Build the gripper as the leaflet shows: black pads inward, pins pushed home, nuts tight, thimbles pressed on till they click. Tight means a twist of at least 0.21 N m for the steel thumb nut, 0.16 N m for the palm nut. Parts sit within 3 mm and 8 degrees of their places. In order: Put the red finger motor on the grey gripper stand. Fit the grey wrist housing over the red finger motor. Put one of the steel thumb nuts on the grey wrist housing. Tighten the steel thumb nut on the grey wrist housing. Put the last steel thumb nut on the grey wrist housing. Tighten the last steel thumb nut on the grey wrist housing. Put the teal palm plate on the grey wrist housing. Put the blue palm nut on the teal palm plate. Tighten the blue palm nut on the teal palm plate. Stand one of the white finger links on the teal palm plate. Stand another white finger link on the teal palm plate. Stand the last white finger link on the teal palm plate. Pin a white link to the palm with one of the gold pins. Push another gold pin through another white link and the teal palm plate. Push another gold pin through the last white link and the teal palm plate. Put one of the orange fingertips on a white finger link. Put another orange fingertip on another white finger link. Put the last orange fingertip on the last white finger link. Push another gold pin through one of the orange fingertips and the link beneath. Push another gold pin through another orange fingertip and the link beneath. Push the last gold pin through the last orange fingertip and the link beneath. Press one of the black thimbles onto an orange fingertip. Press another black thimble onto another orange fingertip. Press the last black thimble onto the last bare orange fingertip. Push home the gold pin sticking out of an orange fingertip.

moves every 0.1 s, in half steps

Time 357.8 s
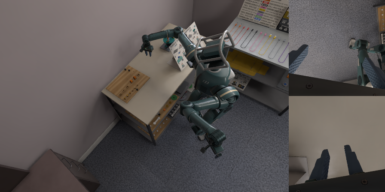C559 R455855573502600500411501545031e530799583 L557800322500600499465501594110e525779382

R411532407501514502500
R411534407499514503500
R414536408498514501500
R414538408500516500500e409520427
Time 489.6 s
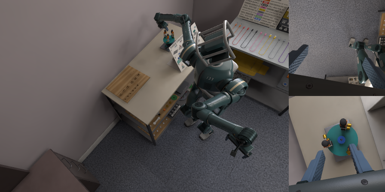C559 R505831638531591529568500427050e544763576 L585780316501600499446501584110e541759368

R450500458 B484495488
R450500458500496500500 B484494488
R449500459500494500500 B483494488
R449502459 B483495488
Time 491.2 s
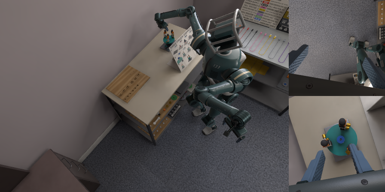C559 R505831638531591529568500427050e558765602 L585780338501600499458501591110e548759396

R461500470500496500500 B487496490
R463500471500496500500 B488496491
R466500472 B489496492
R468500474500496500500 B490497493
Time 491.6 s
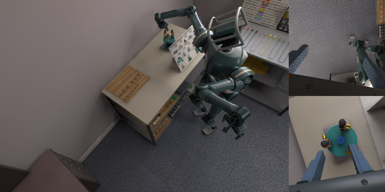C559 R505831638531591529568500427050e560768606 L585780343501600499460501592110e550759401

R471498475 B490497493
R473498476500498500500 B491497494
R476500479498498501500 B492497494
R478502483 B493497495
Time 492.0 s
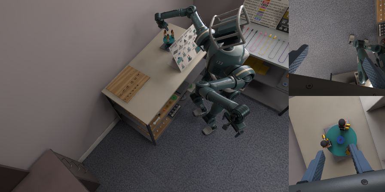C559 R505831638531591529568500427050e561770609 L585780346500600499462501592110e552759405

R481500486500498500500 B494498495
R484500487 B495499496
R487500490 B496499497
R490500491500498500500 B497499498
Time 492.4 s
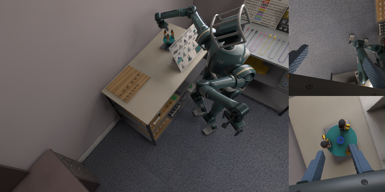C559 R505831638531591529568500427050e562772611 L585780348500600499463501593110e552759407

R493500494 B498499499
hold
hold
hold
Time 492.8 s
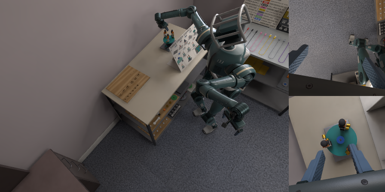C559 R505831638531591529569500427050e562772611 L585780348500600499463501593110e553759408

R508518509493498505476
R518532525486496513500
R524526555474492526500
R524514579466488537500
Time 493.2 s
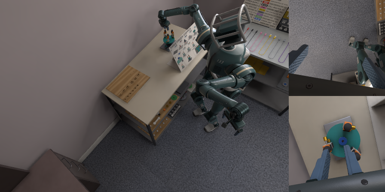C559 R509836646517597517572499430026e567769612 L585780348501600499463501593110e553759408

R521514587459490542500
R511524576459492542500
R498548545463492536500
R488570512468492527500
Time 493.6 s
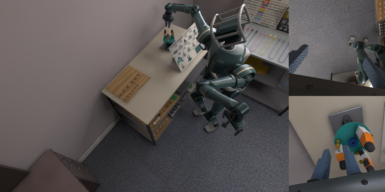C559 R511842658492599491575500434026e570774613 L585780348500600499463501593110e553759408

R479564487475492518500
R478546479483494512500
R486524484492498508500
hold
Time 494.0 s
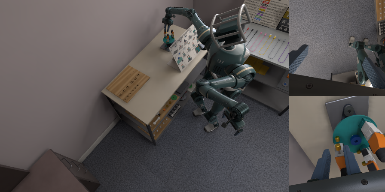C559 R507852655482596478578500437026e563779612 L585780348501600499463501593110e553759408

R502500499500500500500
hold
R500502500
R502510499495502502500
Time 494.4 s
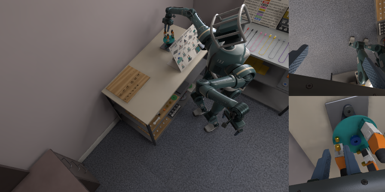C559 R508853655482596477578500437026e563779612 L585780348500600499463501593110e553759408

R503518497488504507500
R503520497489504509500
R502518499492504508500
R501516502495502504500
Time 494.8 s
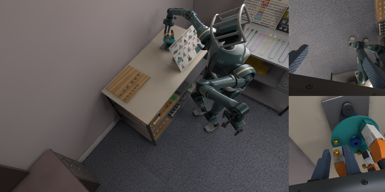C559 R508856655476593471576499435026e561782611 L585780348500600499463501593110e553759408

R498514501
R498508501
hold
hold
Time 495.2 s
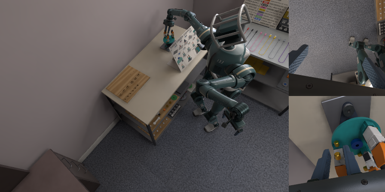C559 R508858655476592470576499435026e558783611 L585780348500600499463501593110e553759408

hold
hold
R500500500500500500481
hold
hold
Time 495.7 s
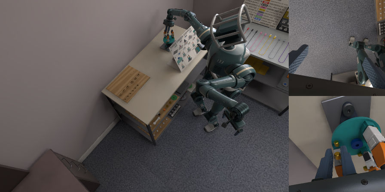C559 R508858655476592470576499435012e558783611 L585780348500600499463501593110e553759408

hold
hold
hold
R502502499501500497500
R501500497506500493500
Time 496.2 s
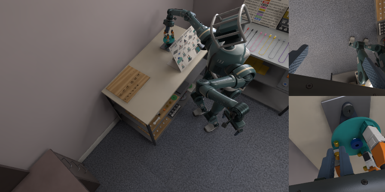C559 R508858655477593471576499435011e558783611 L585780348500600499463501593110e553759408

R500498500511498491500
R498498501511498491500
R498496501511498491500
R500496500511498491500
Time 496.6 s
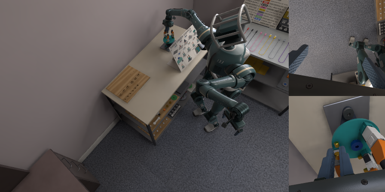C559 R508857655484596479577499436011e561781612 L585780348501600499463501593110e553759408

R500498500508498494500
R500498500
hold
R500500500
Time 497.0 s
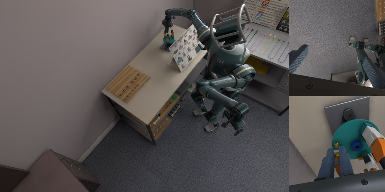C559 R508857655486597481577499437011e563780612 L585780348501600499463501593110e553759408

hold
hold
R499500498
R496500495
R495500493502500499500
